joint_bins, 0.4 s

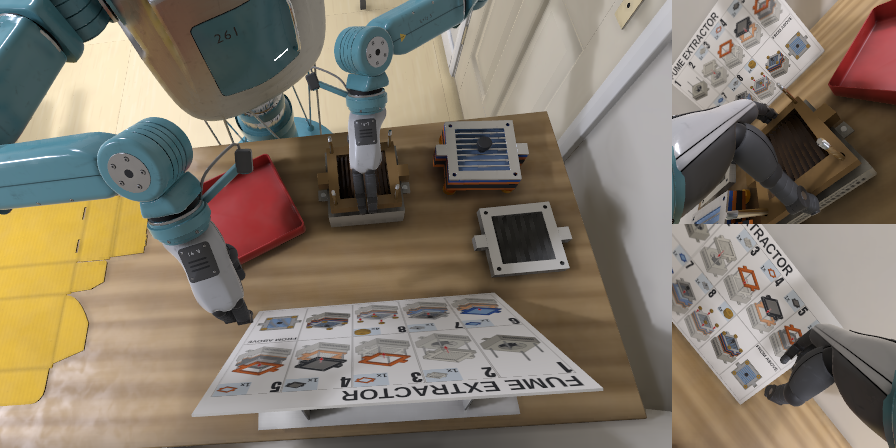R joints 108 48 -86 103 -119 86 -108, 597 -248 193, 0 -1 -100, 96 -30 0, 26, tips 15 18 124, 15 75 125, 7 44 74. L joints 81 29 -79 117 44 -77 56, 488 25 66, 0 0 -100, -87 50 0, 96, tips 16 23 117, 21 -117 118, 4 -116 119. Torso joints 225. Base. Camera 782 -166 705, -35 14 -92, 55 83 -9

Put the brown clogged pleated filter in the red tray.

128 128 128 128 128 128 128 68 128 128 128 128 128 128 128 128 128 146 125 144 131 153 110 125 255 128 128 128 128 128 128 128 128 128 128 128 128 128
